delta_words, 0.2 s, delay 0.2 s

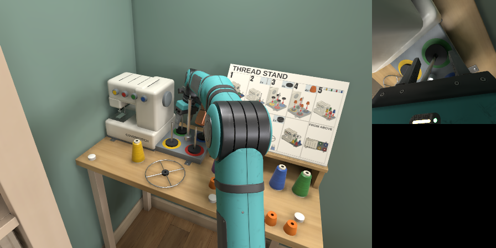R 6 561 938, -22 98 -2, 71 17 68, 64. Base. Camera 632, 2 51 86, 100 -4 0

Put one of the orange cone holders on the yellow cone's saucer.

R left 1 up 51 B500500500
